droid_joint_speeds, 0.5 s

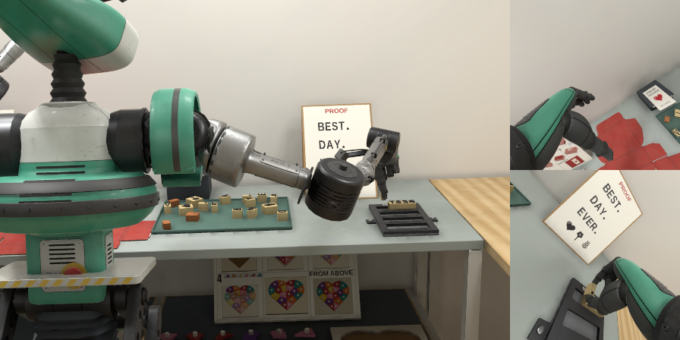R joints -17 66 41 84 78 -46 -28, 480 -665 60, 23 -21 -95, 97 1 23, 10, tips 15 30 124, 15 65 125, 7 45 63, -10 42 56, -22 42 51. L joints 115 15 -55 73 58 -108 46, 587 50 401, 0 0 -100, -100 0 0, 96, tips 15 12 123, 21 -106 124, 4 -106 125, -13 -107 122, -28 -104 102. Torso joints 184. Base. Camera -1196 -367 551, 97 2 -25, 1 -100 -4

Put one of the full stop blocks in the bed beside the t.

[-0.03, 0.00, 0.00, -0.02, 0.04, 0.03, 0.00, 1.00, 0.000, 0.000, 0.000, 0.000, 0.000, 0.000, 0.000, 0.000, 0.000, 0.000, 0.000, 0.000, 0.000, 0.000, 0.000, 0.00, 0.00, 0.00, 0.00, 0.00, 0.00, 0.00, 0.00, 0.000, 0.000, 0.000, 0.000, 0.000, 0.000, 0.000, 0.000, 0.000, 0.000, 0.000, 0.000, 0.000, 0.000, 0.000, 0.001, 0.000, 0.000, 0.000]
